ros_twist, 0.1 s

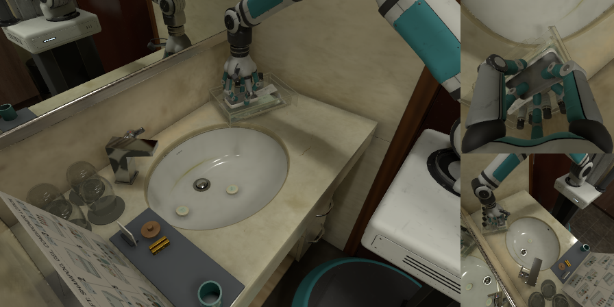R 707 -113 880, -1 1 -100, 92 -40 -1, 58, tips 0 -41 147, 23 -7 142, 21 27 146, -20 28 145, -23 -7 142. Base. Camera 149 565 1416, 50 -54 -68, -76 -65 -4

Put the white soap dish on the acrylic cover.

twist: {linear: {x: 0.000, y: 0.000, z: 0.000}, angular: {x: 0.00, y: 0.00, z: 0.00}}
gripper: {position: 0.043}
thumb: {thumb_x: 0.000, thumb_y: 0.000, thumb_z: 0.000}
index: {index_x: 0.000, index_y: 0.000, index_z: 0.000}
middle: {middle_x: 0.000, middle_y: 0.000, middle_z: 0.000}
ring: {ring_x: 0.000, ring_y: 0.000, ring_z: 0.000}
little: {little_x: 0.000, little_y: 0.000, little_z: 0.000}
cmd_vel: {linear: {x: 0.000, y: 0.000}, angular: {z: 0.00}}
